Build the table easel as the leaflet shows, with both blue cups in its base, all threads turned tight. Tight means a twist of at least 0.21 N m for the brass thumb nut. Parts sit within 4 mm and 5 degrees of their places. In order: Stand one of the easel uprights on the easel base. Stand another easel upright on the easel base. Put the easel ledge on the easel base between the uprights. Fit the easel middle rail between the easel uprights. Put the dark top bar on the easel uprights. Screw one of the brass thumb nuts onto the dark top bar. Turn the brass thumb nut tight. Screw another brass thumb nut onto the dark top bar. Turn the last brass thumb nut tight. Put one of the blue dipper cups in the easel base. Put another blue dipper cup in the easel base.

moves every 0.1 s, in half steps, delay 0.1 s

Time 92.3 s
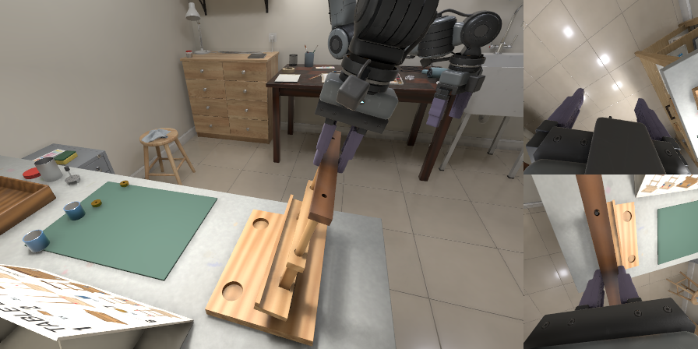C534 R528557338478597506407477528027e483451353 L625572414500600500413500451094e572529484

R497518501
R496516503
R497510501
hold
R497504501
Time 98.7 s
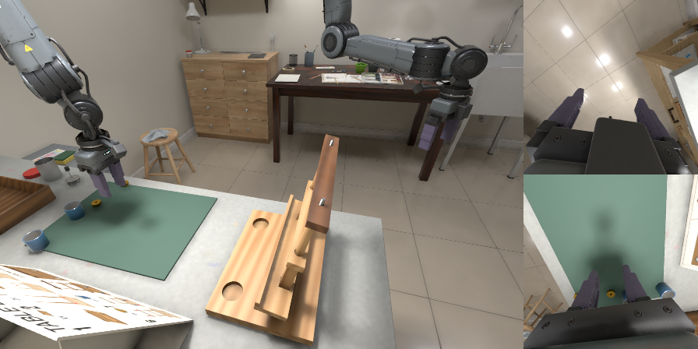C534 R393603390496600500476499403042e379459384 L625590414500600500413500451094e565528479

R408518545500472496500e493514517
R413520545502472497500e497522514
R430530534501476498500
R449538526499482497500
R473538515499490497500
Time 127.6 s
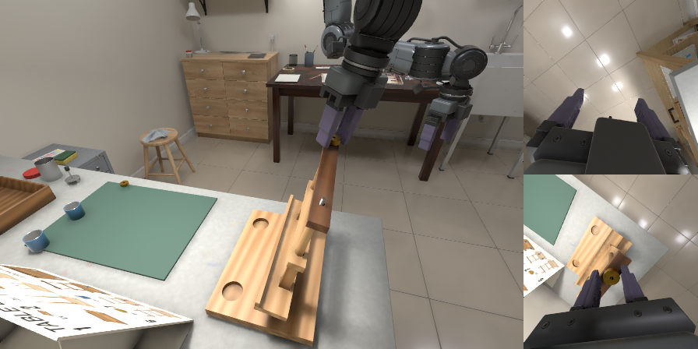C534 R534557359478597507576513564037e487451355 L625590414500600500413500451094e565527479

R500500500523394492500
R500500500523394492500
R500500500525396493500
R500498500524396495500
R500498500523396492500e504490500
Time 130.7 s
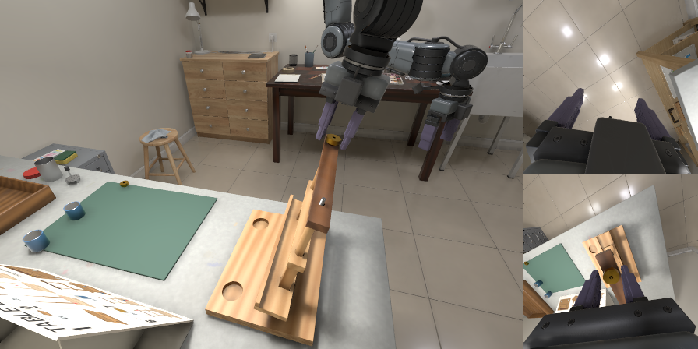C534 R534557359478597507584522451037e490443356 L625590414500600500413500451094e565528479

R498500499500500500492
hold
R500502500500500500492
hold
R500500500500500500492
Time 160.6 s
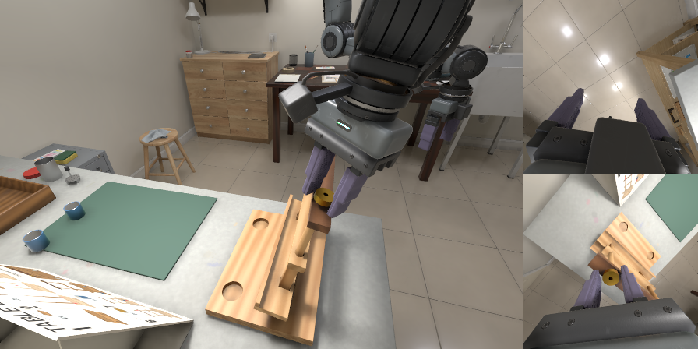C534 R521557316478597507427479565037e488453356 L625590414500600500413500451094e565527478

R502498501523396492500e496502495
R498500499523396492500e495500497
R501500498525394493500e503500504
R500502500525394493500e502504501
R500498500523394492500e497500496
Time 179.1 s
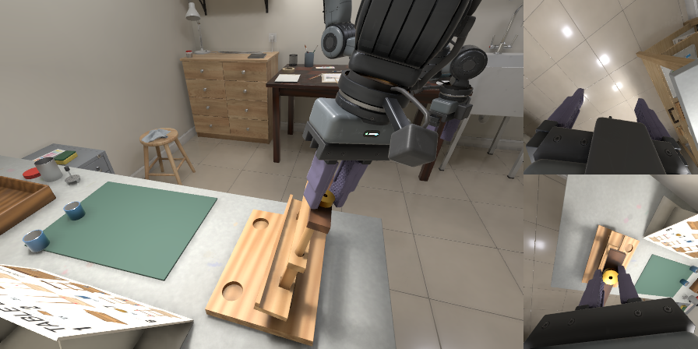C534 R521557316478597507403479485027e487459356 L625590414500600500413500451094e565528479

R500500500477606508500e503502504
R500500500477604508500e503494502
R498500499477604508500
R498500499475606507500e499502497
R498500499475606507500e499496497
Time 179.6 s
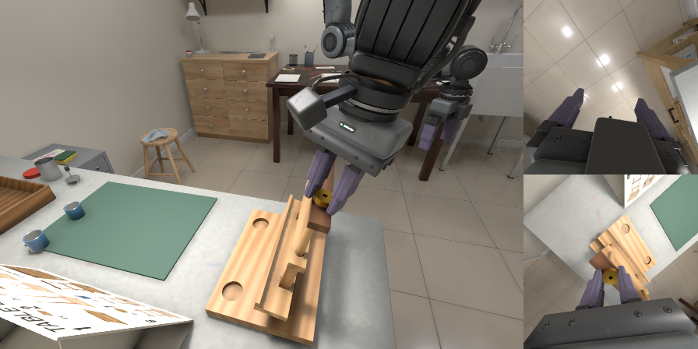C534 R521557316478597507440481578027e487459356 L625590414500600500413500451094e565528479

R500500500477604508500e503498502
R500500500477606508500e504500500
R499500502477606508500
R497500501477606508500e499502502
R500500500477604508500e503494504
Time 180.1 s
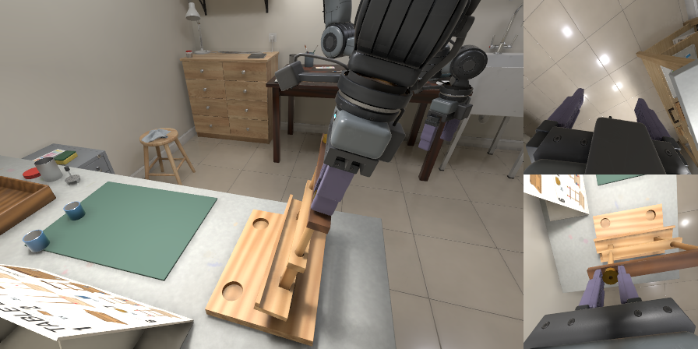C534 R521557316478597507546504589027e487459356 L625590414500600500413500451094e565528479

R500500500477604508500e503496504
R500500500475606507500
R500500500475606507500e498502499
R500500500477604508500
R500500500478598506500
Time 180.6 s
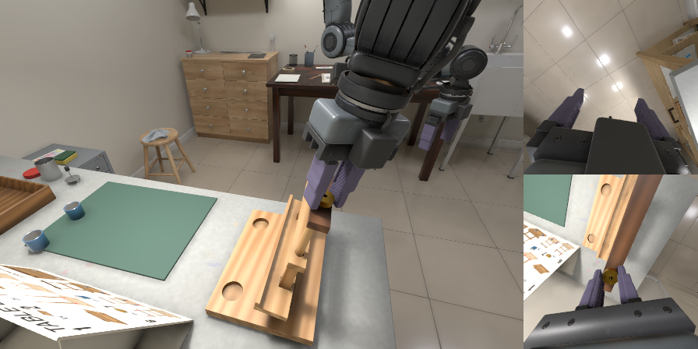C534 R521557316478597507597522506027e488460356 L625590414500600500413500451094e565527479

R499500502486560504500
R498500499496520500500
R500500500
R500500500500500500500
hold
hold
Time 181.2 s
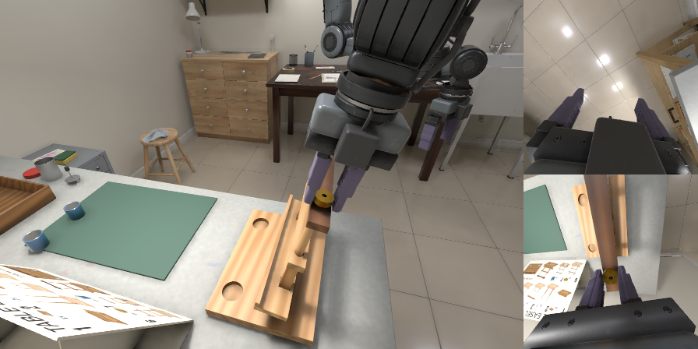C534 R521557316478597507595523478027e486461356 L625590414500600500413500451094e565527479

R500500500500500500510
hold
hold
hold
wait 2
R500500500503492499500
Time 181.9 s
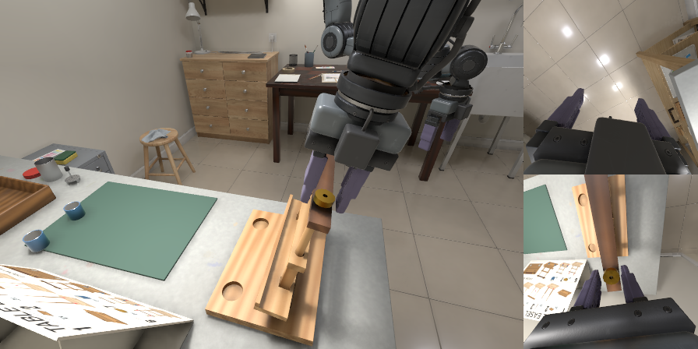C534 R521557316478597507595523478037e487461356 L625590414500600500413500451094e565527479

R500500500511454497500
R500500500519414495500e502482497
R502500501522398494500
R500500500523396492500
R500500500525396493500
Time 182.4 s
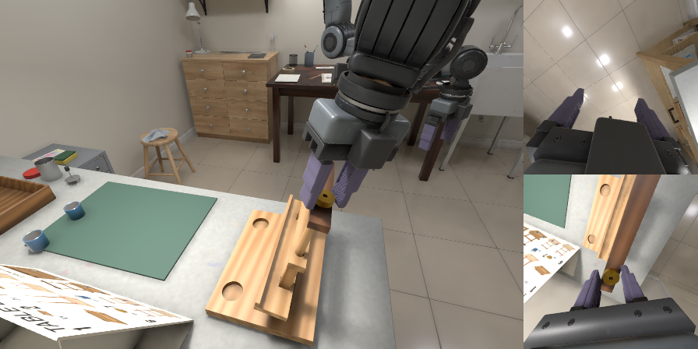C534 R521557316478597506592519534037e487458356 L625590414500600500413500451094e565528479

R498498499525396493500
R502500501525396493500
R500500500523396492500
R500500500523394492500e502488497
R498500499523394492500e499500497
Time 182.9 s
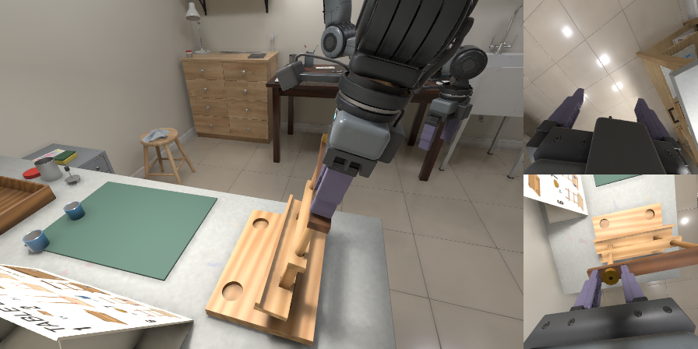C534 R521557316478597507509495599037e488453355 L625590414500600500413500451094e565528479

R502500501523396492500
R500500500522396494500e500498500
R500498500524396495500e503504504
R500500500525394493500e503506499
R501500498523394492500e499502497
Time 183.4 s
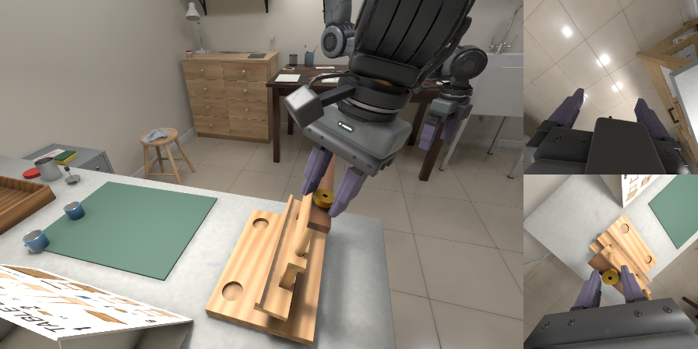C534 R521557316478597507428479566037e488453355 L625590414500600500413500451094e565528479

R498500499523396492500
R500500500525396493500e501500503
R500500500525396493500e502508501
R501502503525396493500e502504501
R500498500523394492500e497500496
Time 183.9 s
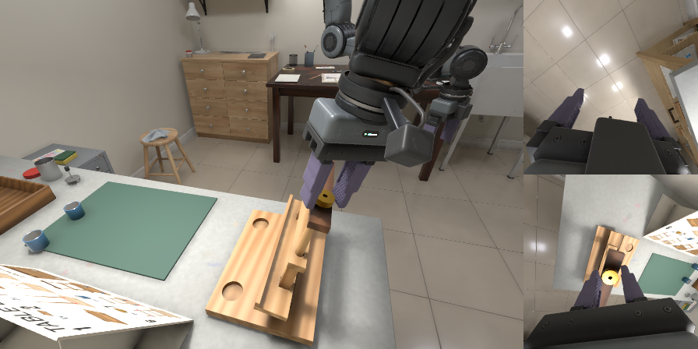C534 R521557316478597507407481468037e488453355 L625590414500600500413500451094e565528479

R501498498523394492500
R498500499525396493500e503496502
R500500500525396493500e501502503
R500502500523396492500e499502497
R500500500523394492500e497502496
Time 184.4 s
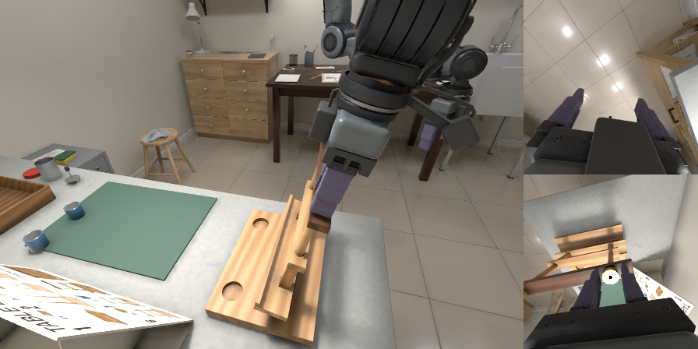C534 R521557316478597507489505401037e488453355 L625590414500600500413500451094e565528479

R500498500522402494500
R500500500514440496500e503502499
R500500500505480498500
hold
hold
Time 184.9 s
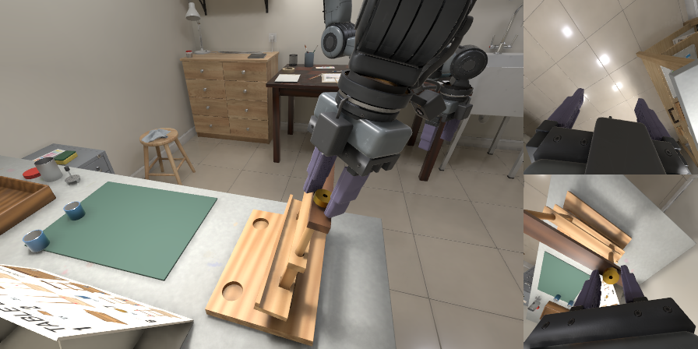C534 R521557316478597507546516413037e488453355 L625590414500600500413500451094e565528479

R502500501500502500463
hold
hold
hold
hold
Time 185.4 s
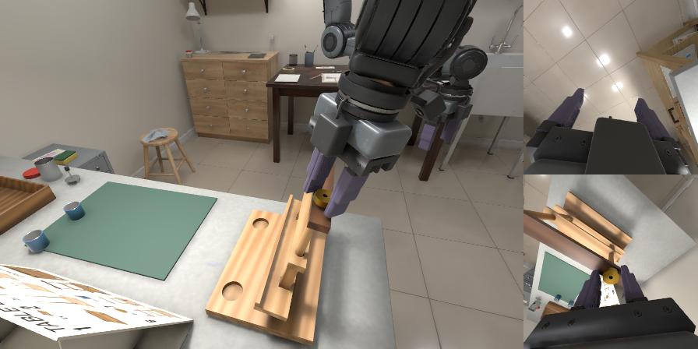C534 R521557316478597507545516412032e488453355 L625590414500600500413500451094e565528479

hold
R500500500498502499500
R497498501496514500500
R496498500493528501500
R495498502491534500500
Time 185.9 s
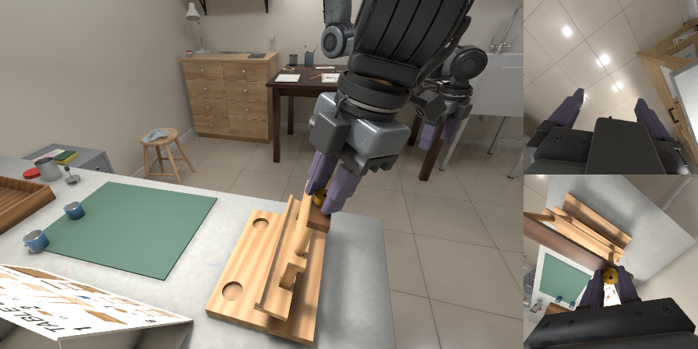C534 R520557316479597506538514409027e486453354 L625590414500600500413500451094e565528479

R495498502491540500500
R497498501487562502500
R498500499484586505500
R498500499481594505500
R497498501480596507500
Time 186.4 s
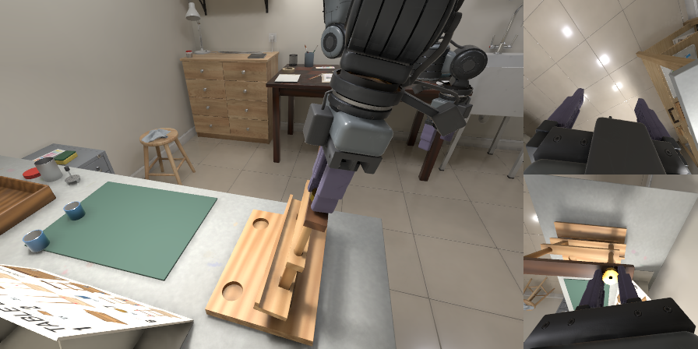C534 R520557316480598506488504401027e483455353 L625590414500600500413500451094e565528479

R497498501480598507500e501506498
R500498500480598507500
R500498500480596507500e503502502
R500498500481596505500e500494500
R498498499481596505500
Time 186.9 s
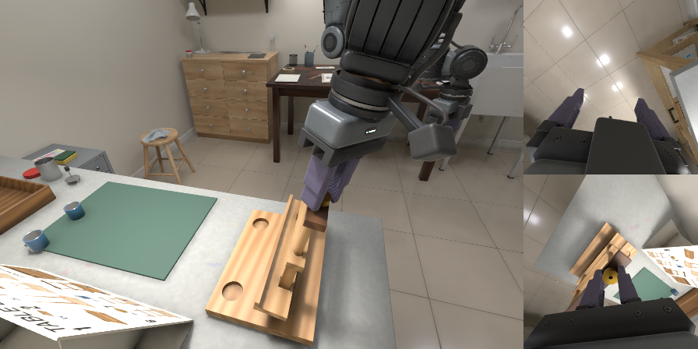C534 R520557316480598506410484460027e482457353 L625590414500600500413500451094e565528479

R498498499481598505500e501500498
R500498500481598505500e501492498
R500498500480596507500
R500498500480596507500e502500501
R498498499481598505500e499496497
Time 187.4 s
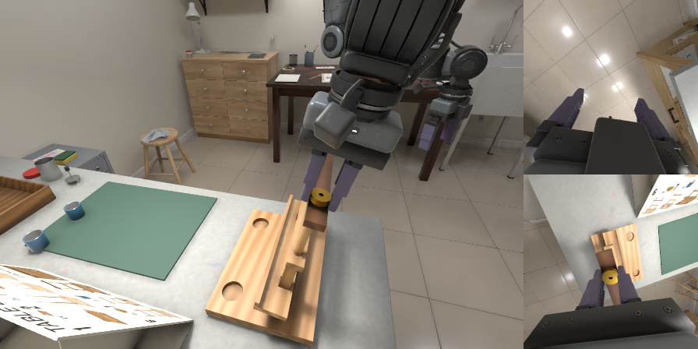C534 R520557316480598506417480552027e482457353 L625590414500600500413500451094e565528479

R498498499481598505500e498496499
R498498499480598507500
R500498500480596507500e502500501
R502498501481596505500
R502498501481598505500e500498500
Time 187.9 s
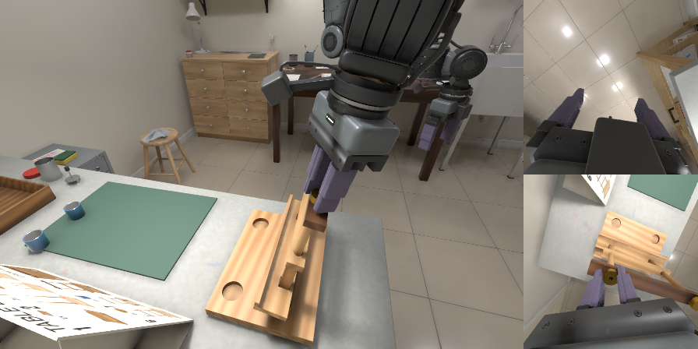C534 R519557316480598506486491599025e482457353 L625590414500600500413500451094e565528479

R502498501481598505500e503492499
R501498498480598507500
R501498498480600507500e503500504
R501498498478600506500e501492498
R501498498481594505500
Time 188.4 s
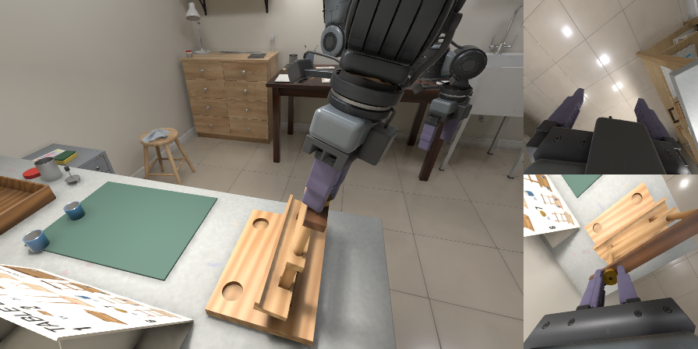C534 R520557316480598506570510570025e483457354 L625590414500600500413500451094e565527479

R500498500489560503500
hold
hold
hold
R501500498489546503500
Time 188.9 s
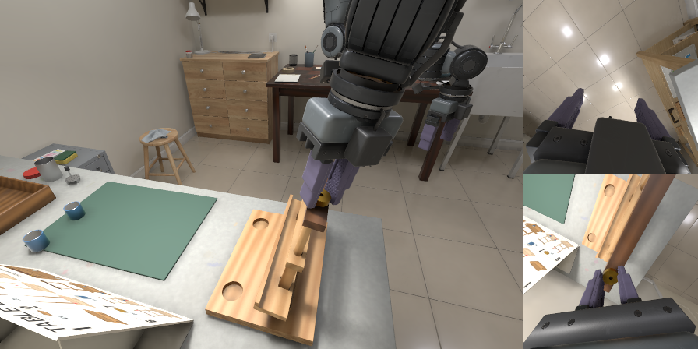C534 R520557316480598507593517532027e482458354 L625590414500600500413500451094e565528479

R501500498481584505500e496506500
R500500500489560503500
R498500499497520501500
hold
hold
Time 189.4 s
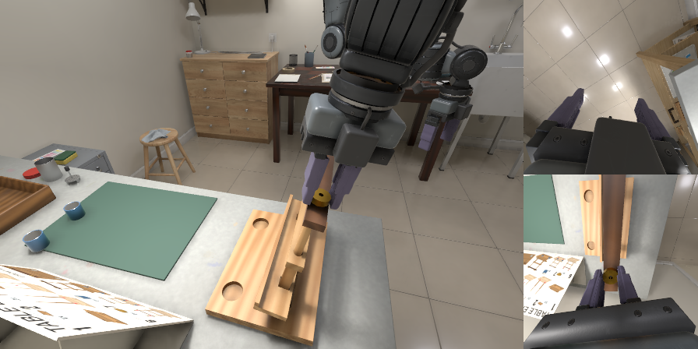C534 R520557316480598507598520492026e482459353 L625590414500600500413500451094e565528479

R500500500497504501530
hold
R500500500500502500500
hold
hold
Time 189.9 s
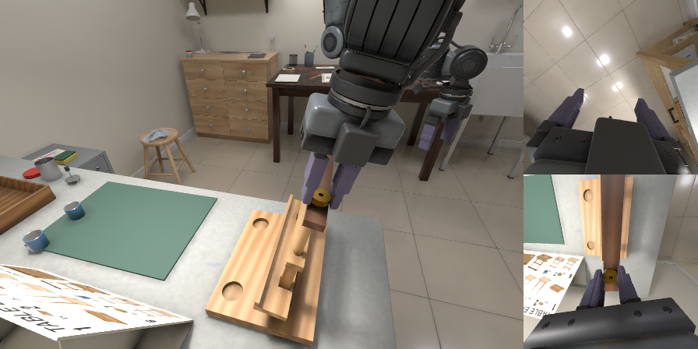C534 R520557316480598506598520491037e482459353 L625590414500600500413500451094e565528479

hold
hold
hold
R502492501
R504478500
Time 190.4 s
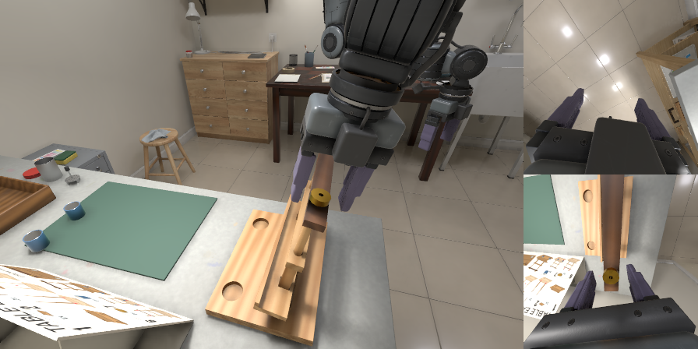C534 R520556316480598506597520491056e482458353 L625590414500600500413500451094e565528479

R498464499
R485456503500496500500e464456482
R457456508501492498500e435442468
R426466518502488497500e398444465
R404480524502486497500e378460472
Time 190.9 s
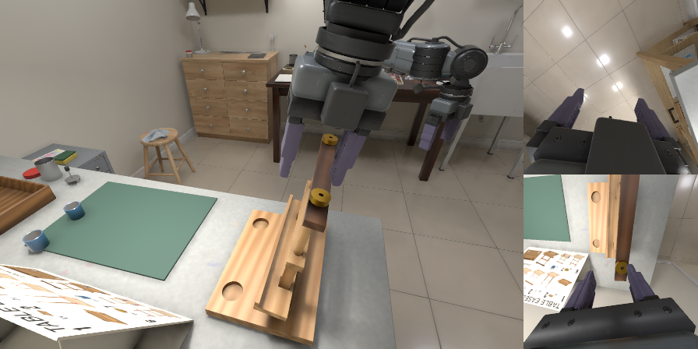C534 R514546318481598505598519495056e473449349 L625590414500600500413500451094e565528479

R400488526502484497500e379472482
R402498527505484496500
R406508525505484496500
R405524527502484497500
R405534527501484498500
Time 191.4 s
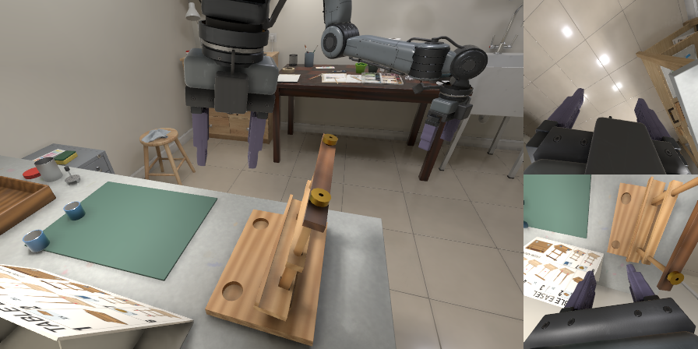C534 R483547326484599504598515512056e435443346 L625590414500600500413500451094e565528479

R406538528502484497500
R405540527500484496500
R406540525499484497500
R407540526501484498500
R407540526502484497500
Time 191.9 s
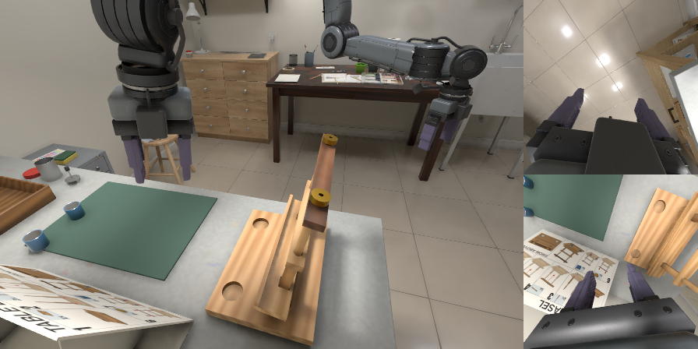C534 R457558333487599502595512528056e411447354 L625590414500600500413500451094e565528479

R405540527500484496500e413524552
R405538527500484496500e418518555
R406538525499484497500
R408540524499484497500
R406540528502484497500
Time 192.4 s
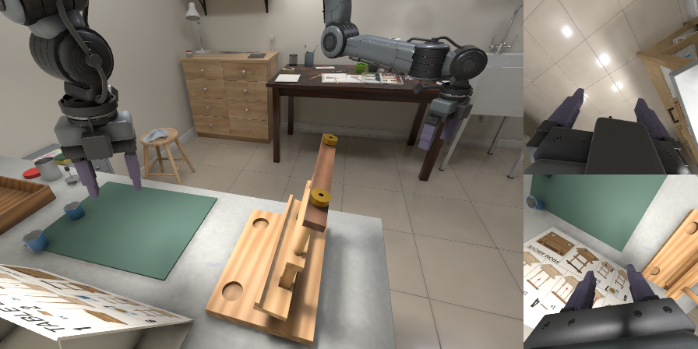C534 R434568340489599501591509541056e394450365 L625590414500600500413500451094e565527479

R406540528500484496500
R406538525500484496500
R406538525499484497500
R407538526499484497500
R406540528500484496500
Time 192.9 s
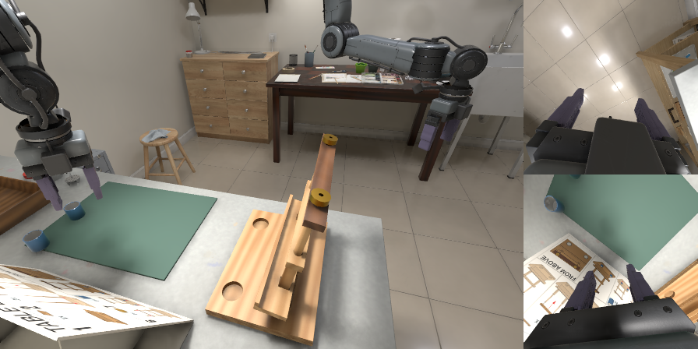C534 R405580348493600500583506556056e379451381 L625590414500600500413500451094e565527479

R406540525500484496500
R405538527499484497500
R406538528499484497500
R407538526500484496500
R407538526500484496500
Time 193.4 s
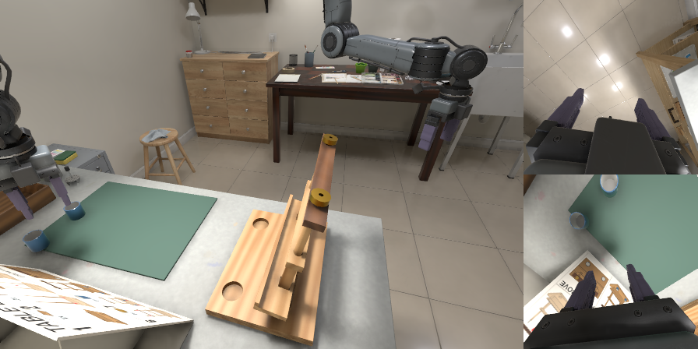C534 R378591356497600500573502568056e377452385 L625590414500600500413500451094e565527479

R407538526499484497500e508526493
R407540526499484497500e510540494
R415542525501486498500e515548494
R424550521501488498500e519566495
R453550517501492498500
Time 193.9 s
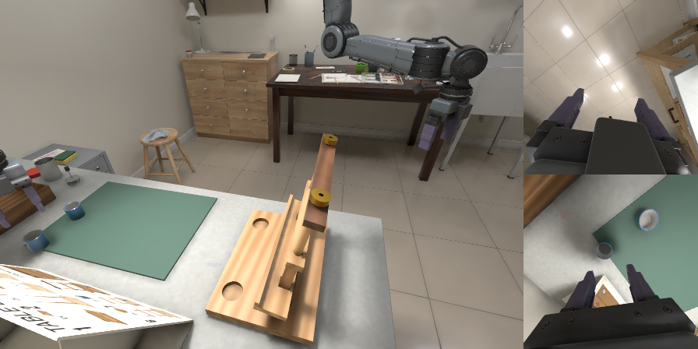C534 R356601362499600500563500577056e379460383 L625590414500600500413500451094e565527479

R483542509
R497530501
hold
R500502500
hold
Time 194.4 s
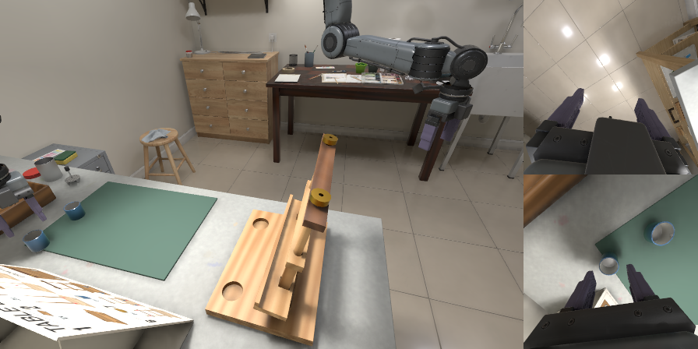C534 R352610363500600500562500579056e384472382 L625590414500600500413500451094e565528479

hold
R498504499
R498512499
R498522499498500499500
R498530499
R496534500
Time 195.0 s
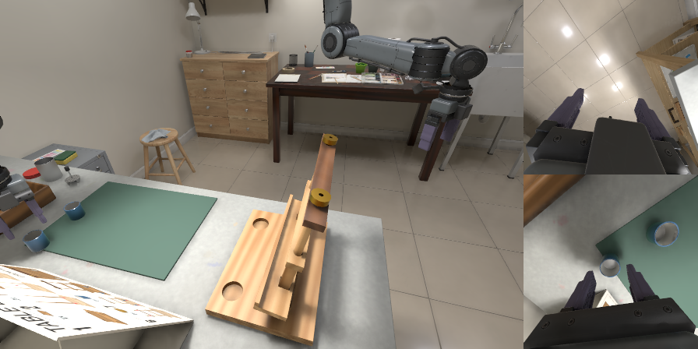C534 R352613363500600500562500579056e386478383 L625590414500600500413500451094e565528479

R497536501
R500534500
R500530500
R498522499
R499514502
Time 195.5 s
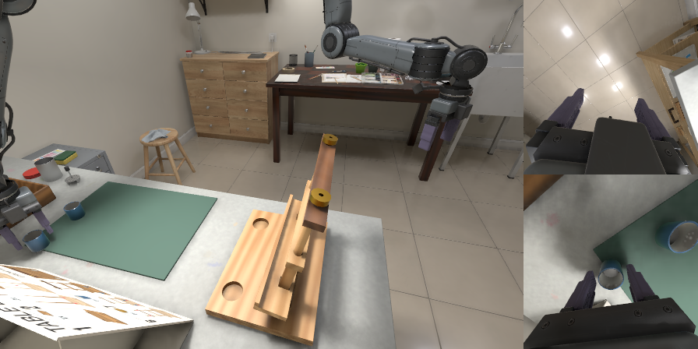C534 R351622363500600500562500579056e391490388 L625590414500600500413500451094e565528479

hold
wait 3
R500500500500500500492
hold
hold
hold
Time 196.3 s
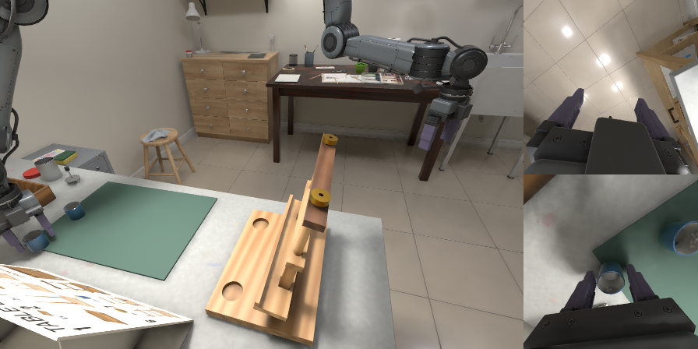C534 R351623363500600500562500579056e391491388 L625590414500600500413500451094e565528479

hold
R500500500500500500492
hold
R500500500500500500492
hold
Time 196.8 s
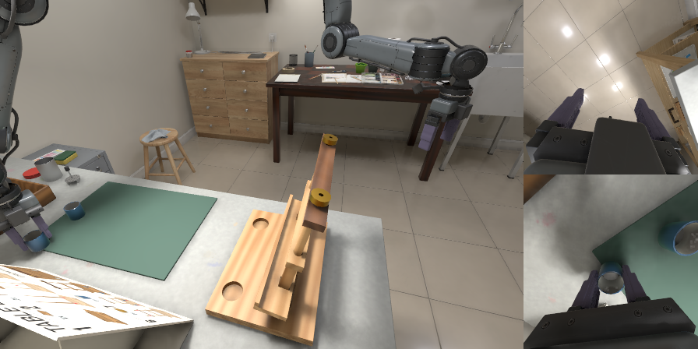C534 R351623363500600500562500579041e391491388 L625590414500600500413500451094e565528479

R500500500500502500492
R498498499
R498484499
R504470497
R523464492500498500500
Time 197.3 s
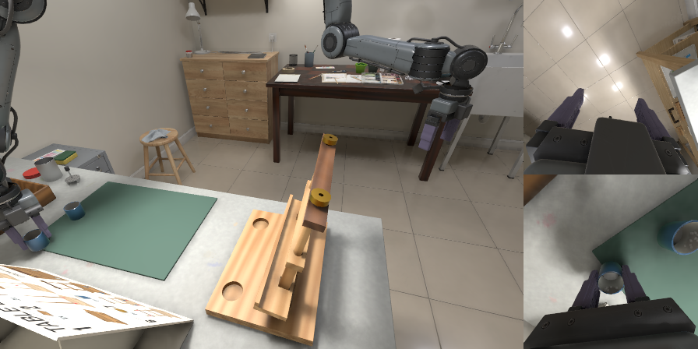C534 R351621363500600500562500578041e389486386 L625590414500600500413500451094e565528479

R546468487
R575480480500496500500
R593492474
R601498472503496499500
R601498472503494499500e517486473
